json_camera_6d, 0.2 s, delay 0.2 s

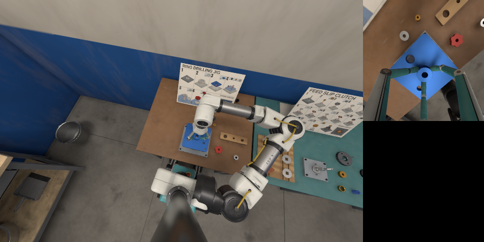R 98 92 847, 0 39 92, 3 92 -39, 36, tips 0 -21 198, 22 14 200, -23 14 199. Base. Camera 954, 0 -36 -93
{"arm": {"position": [0.098, 0.092, 0.847], "rotation": [1.000, -0.024, 0.007, 0.025, 0.921, -0.389], "gripper": 0.036, "thumb": [0.000, -0.021, 0.198], "index": [0.022, 0.014, 0.200], "middle": [-0.023, 0.014, 0.199]}, "base": [0.000, 0.000, 0.000]}

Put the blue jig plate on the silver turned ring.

{"arm": {"position": [0.098, 0.095, 0.855], "rotation": [1.000, -0.025, 0.007, 0.026, 0.917, -0.397], "gripper": 0.038, "thumb": [0.000, 0.011, 0.186], "index": [-0.030, -0.011, 0.172], "middle": [0.029, -0.012, 0.171]}, "base": [0.000, 0.000, 0.000]}
